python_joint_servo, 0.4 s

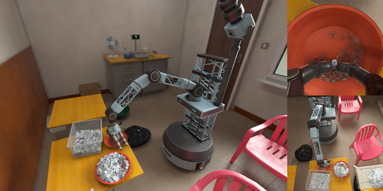R joints 10 65 14 66 -12 52 -106, 901 -18 11, -2 5 -100, -35 94 6, 6, tips 0 -17 158, 30 125 157, 0 12 160, -30 125 157. Torso joints 282. Camera 1100 892 923, -41 -79 -45, -89 45 3
arm.servo_j([0.168, 1.130, 0.246, 1.158, -0.216, 0.900, -1.845])
arm.gripper.move(0.006)
arm.move_thumb(0.000, -0.017, 0.158)
arm.move_index(0.030, 0.125, 0.157)
arm.move_middle(0.000, 0.012, 0.160)
arm.move_ring(-0.030, 0.125, 0.157)
torso.move(0.282)

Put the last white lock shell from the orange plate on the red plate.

arm.servo_j([0.168, 1.124, 0.247, 1.163, -0.216, 0.901, -1.844])
arm.gripper.move(0.000)
arm.move_thumb(0.000, -0.014, 0.156)
arm.move_index(0.030, 0.119, 0.161)
arm.move_middle(0.000, 0.006, 0.157)
arm.move_ring(-0.030, 0.119, 0.161)
